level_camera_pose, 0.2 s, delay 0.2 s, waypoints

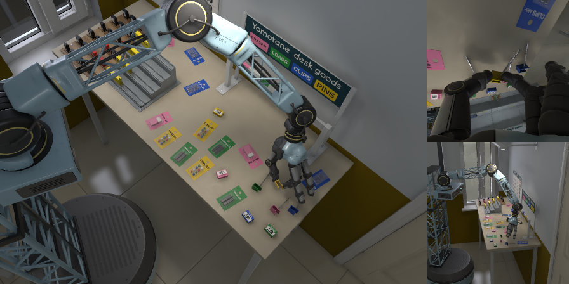R 287 1186 540, -7 89 -44, 70 -27 -66, 19, tips 0 -23 176, 30 103 173, 0 19 178, -30 105 172. Base. Camera 2087, 3 86 50, 100 -4 0
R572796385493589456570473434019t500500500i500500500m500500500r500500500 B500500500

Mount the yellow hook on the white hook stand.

R576793389521591463534458416004t500509497i500494503m500485494r500504497
